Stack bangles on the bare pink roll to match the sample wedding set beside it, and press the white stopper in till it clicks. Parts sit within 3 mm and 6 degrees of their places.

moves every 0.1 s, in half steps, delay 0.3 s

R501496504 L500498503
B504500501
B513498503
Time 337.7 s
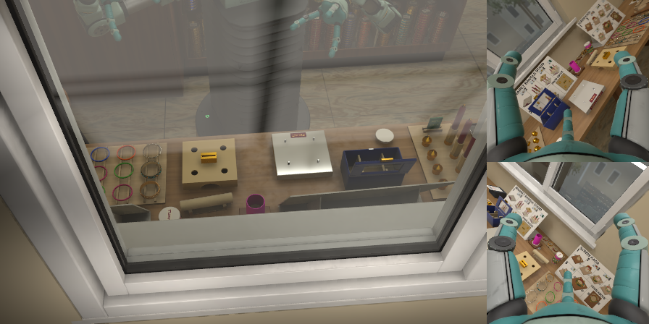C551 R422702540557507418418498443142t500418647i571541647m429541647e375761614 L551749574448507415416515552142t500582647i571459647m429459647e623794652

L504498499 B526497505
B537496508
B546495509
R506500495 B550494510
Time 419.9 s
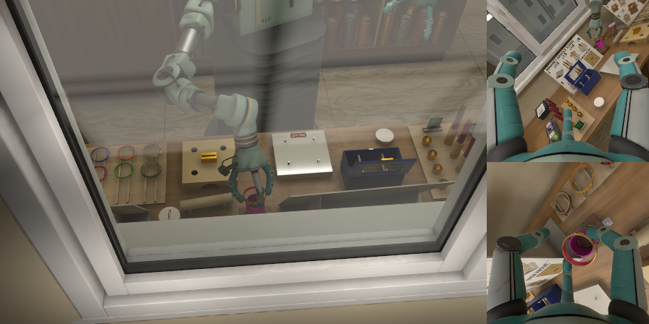C551 R504787451515587452474550583065t500460647i536520646m464519646e446755527 L620736577453507412413515548142t500582647i571459647m429459647e650776684

Ri491499499m509499499
hold
Rm509500499
hold
Ri490499499
Rm510499499
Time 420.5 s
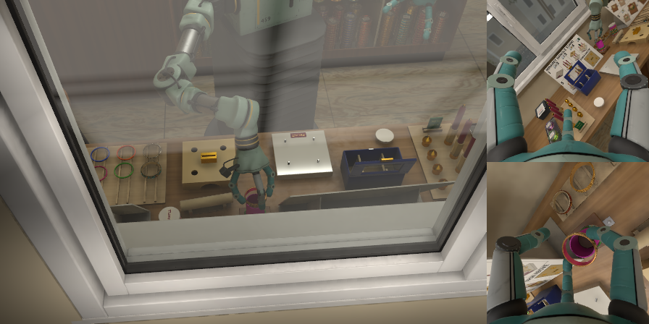C551 R504788451515586452474550582065t500460647i536520647m464520647e446755527 L620736577453507412413515548142t500582647i571459647m429459647e650776684

hold
R496498501
Rm510498498
Ri489499498
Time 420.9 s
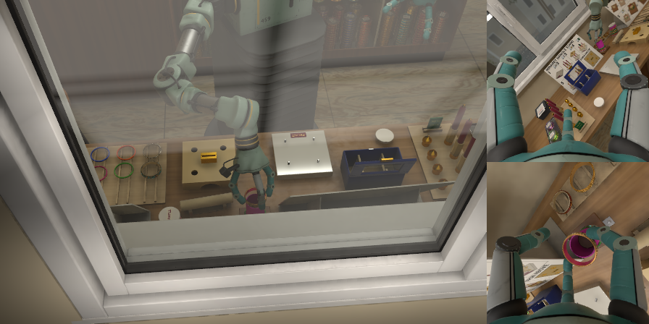C551 R504788451515586452474550582065t500460647i536520647m464521647e446755527 L620736577453507412413515548142t500582647i571459647m429459647e650776684

Rm511498498
hold
Rm511498498
R500504500
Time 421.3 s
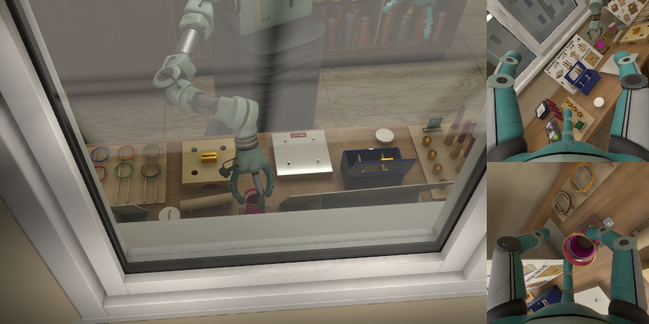C551 R503788451515586452474550583065t500460647i536520647m464521647e445755527 L620736577453507412413515548142t500582647i571459647m429459647e650776684

R502510499i488498498
R500516500
R498520501
R498534501m512497497
R498546501i488498497
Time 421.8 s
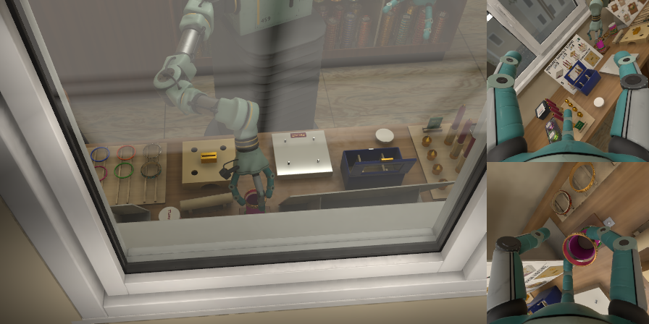C551 R504790451515586452474550582065t500460647i536520647m464521647e446756527 L620736577453507412413515548142t500582647i571459647m429459647e650776684

R498554501
R500556503i487498497
R500546503
R498530501
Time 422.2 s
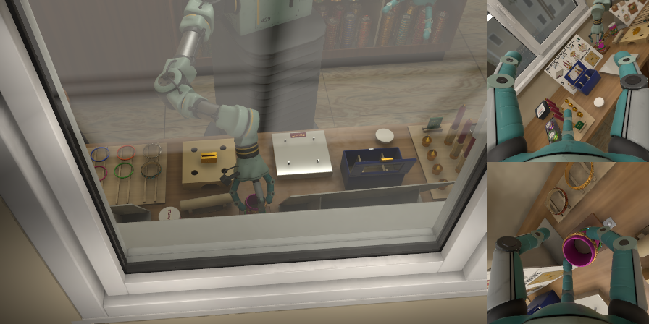C551 R504798451515586452474550583065t500460647i536520647m465520646e446761528 L620736577453507412413515548142t500582647i571459647m429459647e650776684

R498514501
Rm513498498
hold
hold
